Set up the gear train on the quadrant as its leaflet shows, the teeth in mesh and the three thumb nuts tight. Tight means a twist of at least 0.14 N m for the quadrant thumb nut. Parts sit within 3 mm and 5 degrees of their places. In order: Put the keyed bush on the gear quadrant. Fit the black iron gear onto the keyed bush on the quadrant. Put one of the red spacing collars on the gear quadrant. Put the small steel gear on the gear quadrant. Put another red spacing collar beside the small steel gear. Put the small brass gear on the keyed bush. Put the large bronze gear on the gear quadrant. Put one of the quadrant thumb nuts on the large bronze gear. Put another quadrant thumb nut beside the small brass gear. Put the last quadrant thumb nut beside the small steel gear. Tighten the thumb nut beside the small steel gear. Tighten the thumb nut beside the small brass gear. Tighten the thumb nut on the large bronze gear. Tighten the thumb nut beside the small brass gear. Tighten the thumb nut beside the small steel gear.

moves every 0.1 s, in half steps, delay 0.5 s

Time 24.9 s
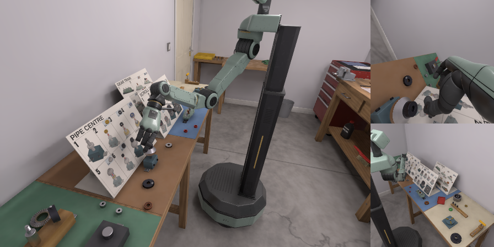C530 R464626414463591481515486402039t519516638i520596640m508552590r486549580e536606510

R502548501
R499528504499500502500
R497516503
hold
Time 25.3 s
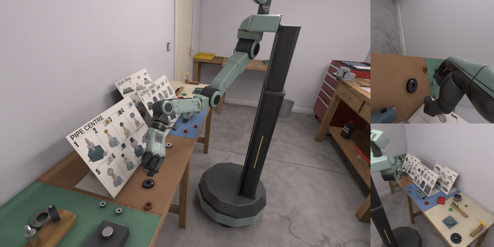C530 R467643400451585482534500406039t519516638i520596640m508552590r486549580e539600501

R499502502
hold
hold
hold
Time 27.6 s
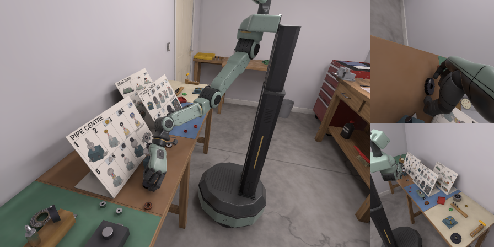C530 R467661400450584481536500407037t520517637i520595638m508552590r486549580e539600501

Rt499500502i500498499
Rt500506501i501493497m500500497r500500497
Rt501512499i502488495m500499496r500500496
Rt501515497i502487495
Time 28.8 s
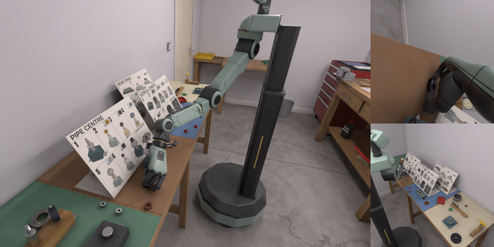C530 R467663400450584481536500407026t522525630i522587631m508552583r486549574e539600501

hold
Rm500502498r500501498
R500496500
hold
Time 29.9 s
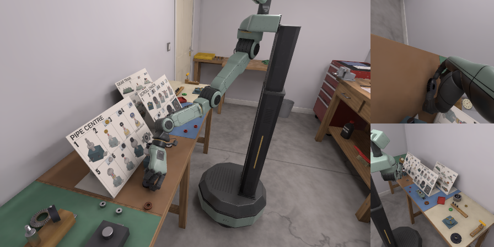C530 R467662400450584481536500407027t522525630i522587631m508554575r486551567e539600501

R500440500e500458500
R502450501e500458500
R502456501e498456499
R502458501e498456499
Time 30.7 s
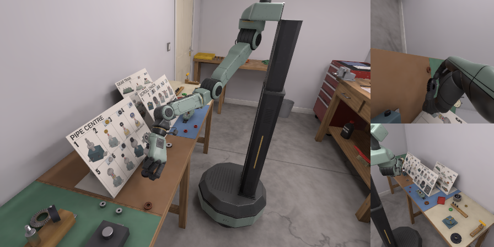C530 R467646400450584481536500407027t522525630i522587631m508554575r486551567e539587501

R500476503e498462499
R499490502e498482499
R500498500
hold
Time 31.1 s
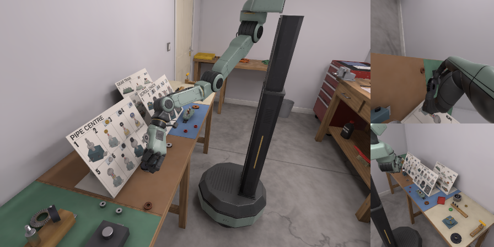C530 R467635400450584481536500407027t522525630i522587631m508554575r486551567e539575501

R500496500
hold
R500496503
R502492507500502500500
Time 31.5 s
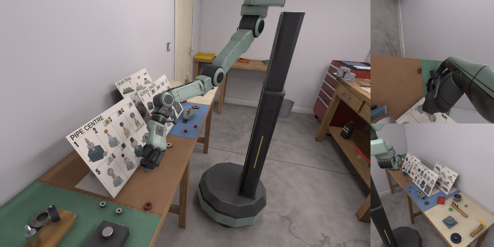C530 R467632400450584481536500407027t522525630i522587631m508554575r486551567e539570501

R504488514501506498500
R508486525501510498500
R512484536500514500500
R515488548500520500500
R516488557500524500500
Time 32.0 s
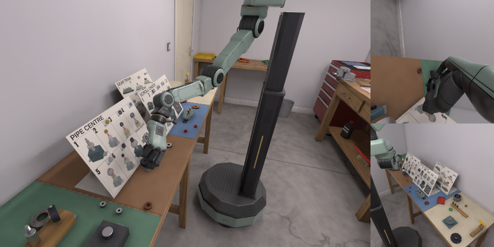C530 R467632400449584481536500407027t522525630i522587631m508554575r486551567e539570501

R518490561500526500500
R520490570502532501500
R524492579502536501500
R526492588502538501500
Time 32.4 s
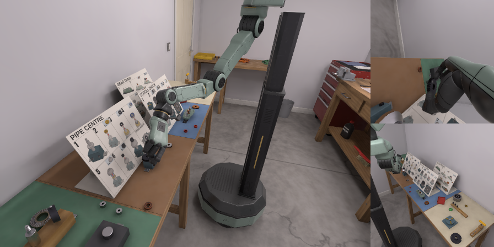C530 R469629406449585485529500404027t522525630i522587631m508554575r486551567e544579506

R527494597503542500500
R527496600503544500500
R527496600503544500500
R526498601503544500500
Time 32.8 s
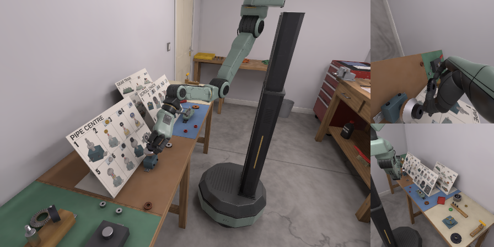C530 R473627420447585495509500400027t522525630i522587631m508554575r486551567e553592515

R526498601503544500500
R526500601503544500500t500514494
R526500601503544500500
R528502602503544500500
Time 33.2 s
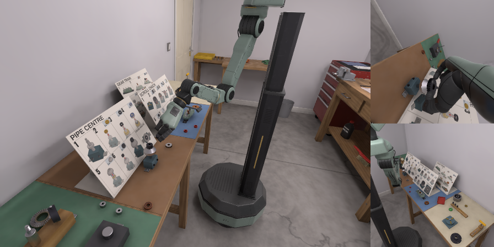C530 R479625444448585513474500403027t522525630i522587631m508554575r486551567e567605529

R528502602503546500500
R525502603503546500500
R525504603504544501500
R525506605503544500500
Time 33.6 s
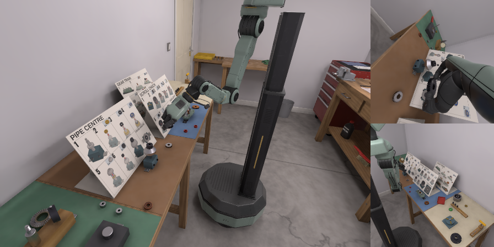C530 R485625465455585527448499415027t522525630i522587631m508554575r486551567e574609537

R525506605503546500500
R523508604504546498500
R523510604504544498500
R523510604503544500500
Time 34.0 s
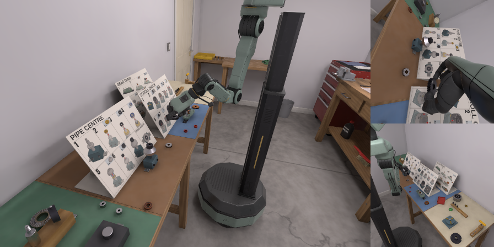C530 R491625488466585541422499437027t522525629i522587631m508554575r486551567e582613545

R527512607503546500500
R525514608503544500500
R524518607503544500500
R523522604504544498500
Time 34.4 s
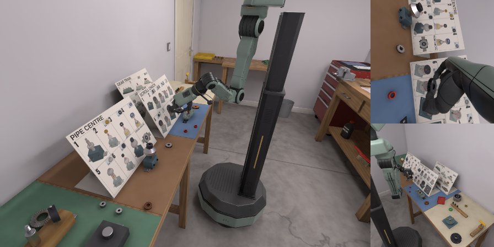C530 R497627512482585550406500466027t522525629i522587631m508554575r486551567e588615553

R523526601504542498500
R519534588503536500500
R516542569503528500500
R509538543503518500500
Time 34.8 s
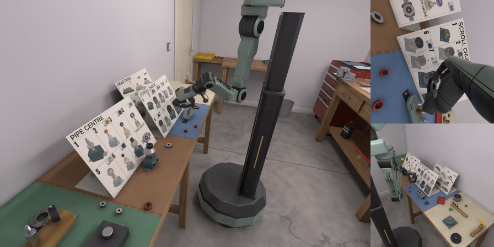C530 R504630539502585553400500503027t522525629i522587631m508554575r486551567e595615561

R505532517
R500522503
R498510499
R500504500500500500500
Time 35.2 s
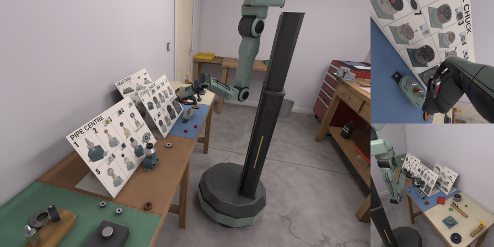C530 R509636557516585551405500530027t522525629i522587631m508554575r486551567e599615564

hold
hold
hold
hold
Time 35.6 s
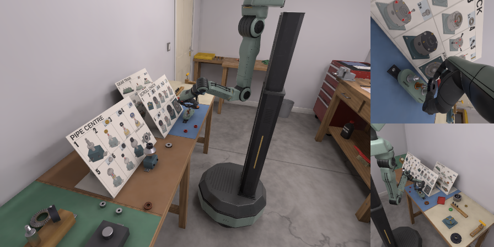C530 R511642563521584550407500538027t522525629i522587631m508554575r486551567e601615565

hold
R498504496505504497500
R499508494509508495500
R499510494507506498500
R500510497
R500508500
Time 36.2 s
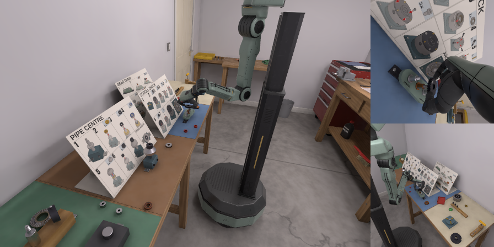C530 R511643563521584550407500538027t522525629i522587631m508554575r486551567e602615566

R502510501
R500510500
R500510500
R500508500
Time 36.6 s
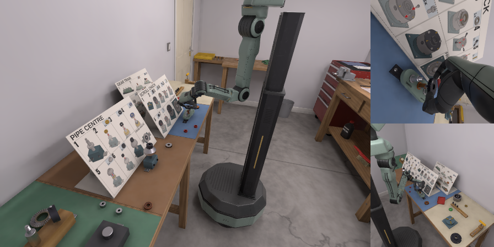C530 R511645562524581553409500541027t522525629i522587631m508554575r486551567e599615564

R500506500
R500504500
R500504500
R500506500
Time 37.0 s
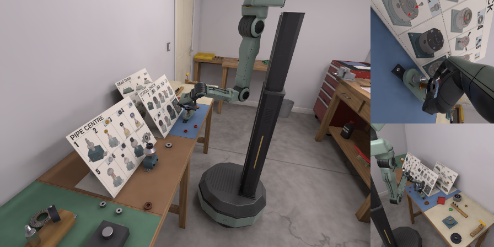C530 R511647562524581553409500541027t522525629i522587631m508554575r486551567e599615564

R500506500
R500500500
hold
R500496500
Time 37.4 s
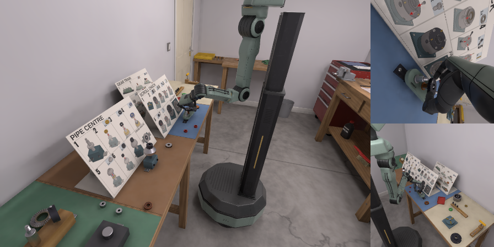C530 R511649562524581553409500541027t522525629i522587631m508554575r486551567e599615564

hold
hold
hold
hold
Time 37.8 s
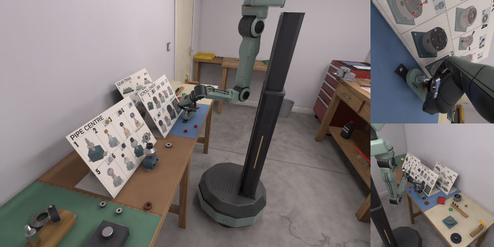C530 R511649562524581553409500541027t522525629i522587631m508554575r486551567e600615565

R500498500
R500496500
R499496502504500498500
R499498504505500497500
R499502504504500498500
hold
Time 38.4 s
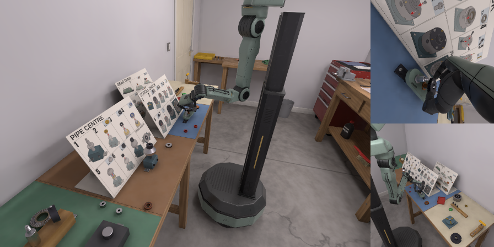C530 R511649562524581553409500541027t522525629i522587631m508554575r486551567e600615565

R500502500
R500506500
R500508500
R500500500
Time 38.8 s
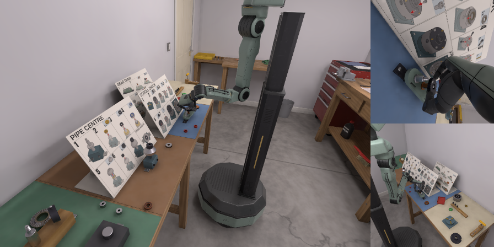C530 R511648563525580555409500541027t522525629i522587631m508554575r486551567e599615564

hold
hold
hold
hold
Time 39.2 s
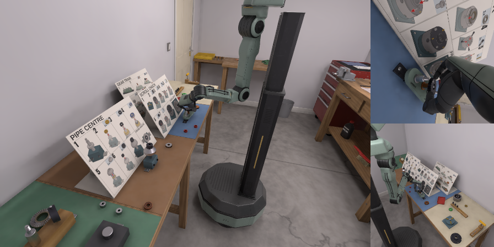C530 R511649563525579555409500541027t521525629i522588631m508554575r486551567e599615564

hold
hold
R500500500500494500500
R499502502500486500500
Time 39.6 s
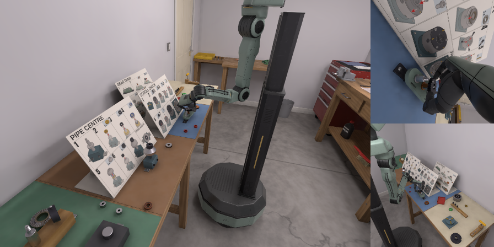C530 R511649563525579555409500541027t522525629i522587631m508554575r486551567e599615564

R500502500500484500500
R501502498500486500500
R500502500500498500500
R502502501500510500500
R502504501500520500500
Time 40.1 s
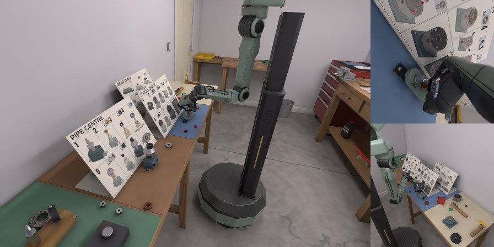C530 R511649563524579556408500540027t522525629i522587631m508554575r486551567e599615564

R502504501500524500500
R500504503501524498500
R499502504501520498500
R499502504
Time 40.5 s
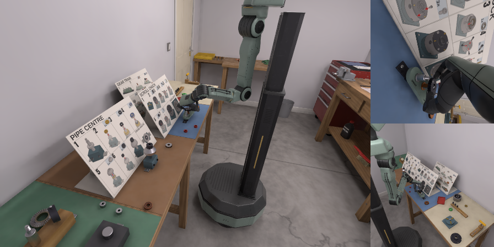C530 R511649563521579557406500533027t521525629i522588631m508554575r486551567e601615566

R497504503500498500500
R499504502500488500500
R500504500500482500500
R500504500500486500500
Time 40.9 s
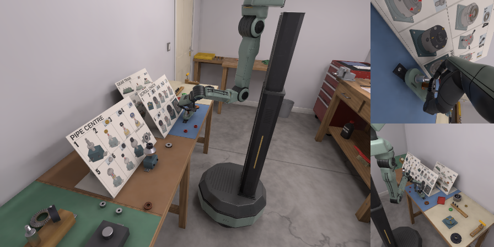C530 R511649563529579554412500547027t521525629i522587631m508554575r486551567e597615563

hold
hold
hold
R499508502
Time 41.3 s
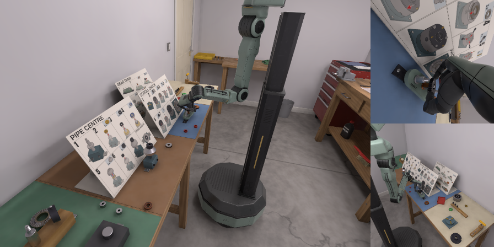C530 R511649563528579554411501545027t521525629i522587631m508554575r486551567e598615563

R499512502
R499514502t503514496
R499516502
R499500502
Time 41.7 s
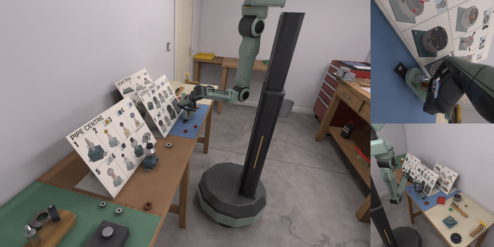C530 R511649563526579556409501541027t521525629i522587631m508554575r486551567e599615564

Rt504515496i502485496
hold
hold
R500498500
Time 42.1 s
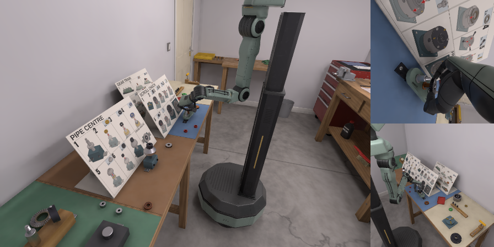C530 R511650563525579555409500541027t520525629i522587631m508554575r486551567e599615564

hold
R499500502
R500504503
R502508501
